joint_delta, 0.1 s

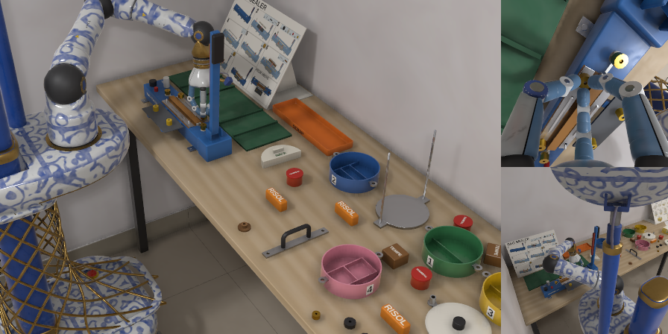R joints -55 71 -81 109 63 74 130, 473 -14 79, -12 -15 -98, -99 -4 13, 10, tips 0 -14 146, 11 7 145, -10 4 145. Torso joints 529. Base. Camera -401 -1761 1245, 42 70 -58, 86 -52 0

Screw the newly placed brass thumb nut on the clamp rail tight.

R503500503500499499495490t500503499i498498499m502499499 B500500500
